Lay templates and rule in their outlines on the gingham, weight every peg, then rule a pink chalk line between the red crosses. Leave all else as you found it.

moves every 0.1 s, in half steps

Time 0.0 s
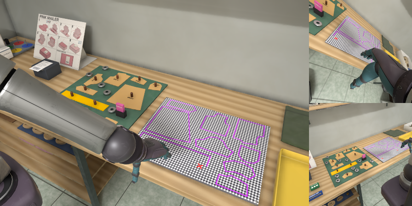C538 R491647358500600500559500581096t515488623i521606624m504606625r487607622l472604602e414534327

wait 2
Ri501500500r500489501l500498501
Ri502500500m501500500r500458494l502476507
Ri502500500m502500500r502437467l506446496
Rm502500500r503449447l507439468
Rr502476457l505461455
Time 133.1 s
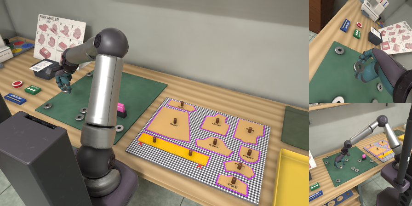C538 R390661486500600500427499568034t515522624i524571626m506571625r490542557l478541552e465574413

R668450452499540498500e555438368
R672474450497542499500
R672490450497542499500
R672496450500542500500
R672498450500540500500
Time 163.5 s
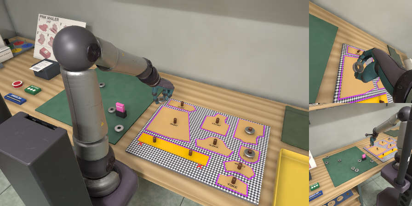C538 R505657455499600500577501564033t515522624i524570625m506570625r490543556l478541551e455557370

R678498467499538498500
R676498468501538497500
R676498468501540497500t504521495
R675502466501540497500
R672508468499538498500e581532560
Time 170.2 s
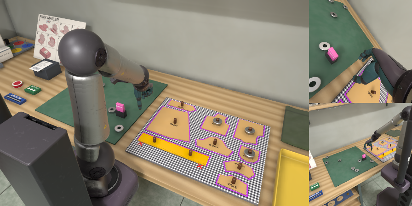C538 R478662458501600500502500600060t515509624i524584625m506584625r490540566l479539560e459557364

R322498528501424502500
R324498528501424502500
R324498528499424503500
R324498528499424503500
R324502528499426503500
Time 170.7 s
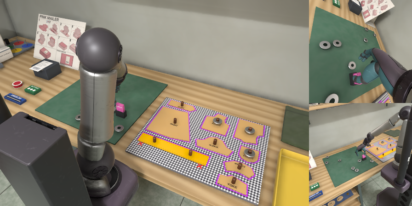C538 R443662464501600500452501588060t515509624i524584625m506584625r490540566l479539560e468558371

R328508528501426502500
R344524524501434502500
R367544520501444502500
R403560512501460502500
R438568506501474502500
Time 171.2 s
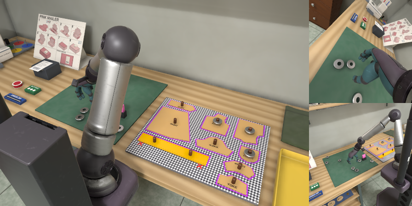C538 R414668469500600500420501559060t515509624i524584625m506584625r490540566l479539560e476566393

R470556502
R488538499
R496520497
hold
hold
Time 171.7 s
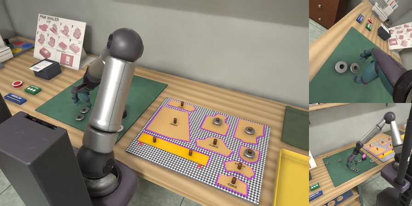C538 R410675470500600500416500555060t515509624i524584625m506584625r490540566l479539560e477570401

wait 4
R503498496
hold
hold
R502498499
hold
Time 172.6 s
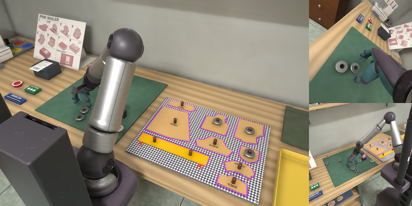C538 R410676470500600500416500555060t515509624i524584625m506584625r490540566l479539560e477570401

hold
R501500497
R500504496
R498516496
R498526496
R496532497
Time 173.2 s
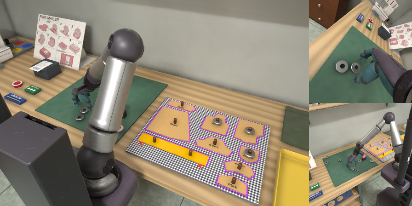C538 R410678470500600500416500555060t515509624i524584625m506584625r490540566l479539560e477571403

R499532498t500506500i500494500m500494500
R499524498t500512500i500488500m500488500
R501514497t500512500i500488500m500488500
Rt500511500i500488500m500489500
Rt500508500i500495500m500496500
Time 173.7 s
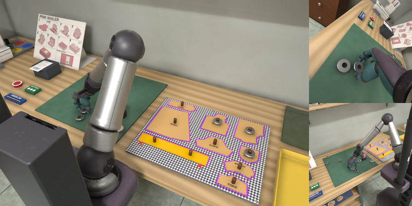C538 R410682470500600500416500555037t515520625i524572626m506572625r490540566l479539560e478573406

Rt500502499i500499499m500499499
Rt501511497i499496498m500496498r500501498l500501498
Rt502519495i499492498m499492497r500500497l501500497
Rt502520495i499491498m499491497l501501497
Rt501521495i499489498m500489497r500500497l501501497
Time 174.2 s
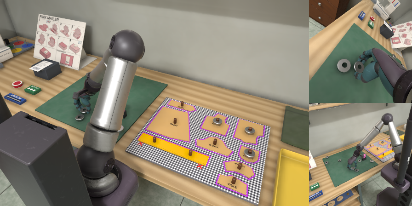C538 R410682470500600500416500555034t515522624i524571625m506571625r491540563l479539557e478573406

R502488499r500500497
R505474497l500500498
R520446499t502521495r500500497l500500498
R543420501500498500500
R580400503i498490498r499500497l500501498
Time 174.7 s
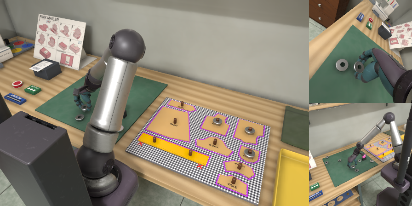C538 R412676470500600500416500555034t515522624i524570625m507571625r491540559l479540554e479570401

R612394505500498500500
R641402506500498500500
R660418507r500501499l500501498
R669444507500496500500
R674468507
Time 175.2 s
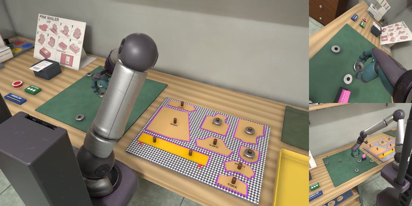C538 R439658472500600500416500554034t515522624i524571625m507571625r490541557l478542551e488568384

R674486507500496500500r500501499
R674494507e560530481
R674498507e559534488
R674498507500498500500r500502499e557538494
R674500507500496500500
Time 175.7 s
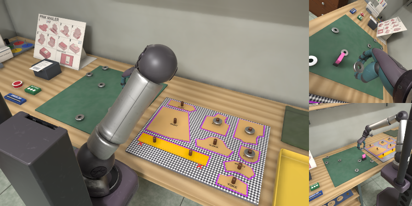C538 R473657474499600500415499552034t515522624i524571625m507571625r490542556l478542551e501573380

R674500507
R674500507
R674500507499498498500
R672504508
R667512508499496498500
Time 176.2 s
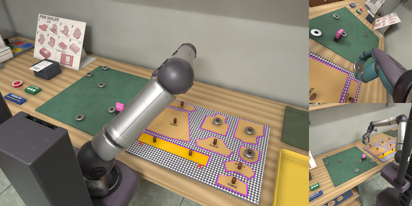C538 R507657476499600500413499550034t515522624i524571625m507571625r490543556l478542551e512584382

R651532507
R627552504
R589566503
R554570500
R525556501
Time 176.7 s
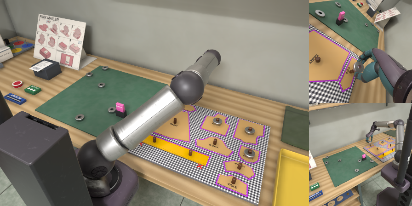C538 R531667477499600500413499549034t515522624i524571625m507571625r490543556l478542551e521597388

R511538499
hold
hold
hold
hold
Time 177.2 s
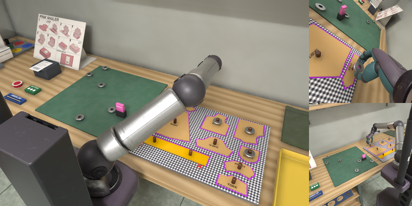C538 R532672477500600500413500549034t515522624i524571625m507571625r490543556l478542551e522600389

hold
hold
R497498499
R496498500t503521495
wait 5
R498502496
